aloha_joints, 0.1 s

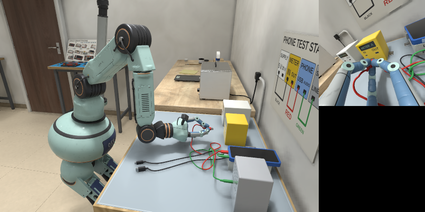R joints 28 39 126 128 86 -24, 520 -77 66, 91 41 -8, 14 -50 -86, 3, tips 0 -10 146, 6 3 144, -9 6 145. Torso joints 214. Base. Camera 510 -870 489, -21 90 -38, 97 22 -2
[0.480, 0.687, 2.208, 2.240, 1.496, -0.416, 0.02, 0.000, -0.010, 0.146, 0.006, 0.003, 0.144, -0.009, 0.006, 0.145, 0.214, 0.000, 0.000, 0.000]

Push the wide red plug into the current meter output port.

[0.414, 0.698, 2.212, 2.403, 1.484, -0.434, 0.00, -0.001, 0.002, 0.139, -0.006, -0.004, 0.137, 0.004, -0.003, 0.136, 0.214, 0.000, 0.000, 0.000]
